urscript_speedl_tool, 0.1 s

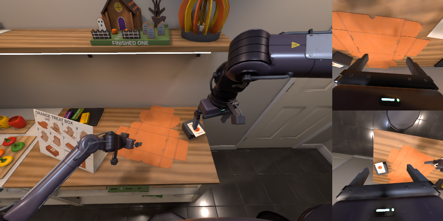R 166 376 298, 0 100 9, -97 2 -25, 110. L -204 642 371, 13 85 51, -97 0 25, 110. Base. Head -7 46. Camera 784, 0 72 69, 100 0 0

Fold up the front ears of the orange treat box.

speedl(in_tool([-0.085, 0.078, 0.072, -0.05, -0.22, -0.28]), a=5) # right
rq_move(0) # right
speedl(in_tool([0.000, 0.000, 0.000, 0.00, 0.00, 0.00]), a=5) # left
rq_move(0) # left
set_base([0.000, 0.000, 0.00])
set_head([0.00, 0.00])
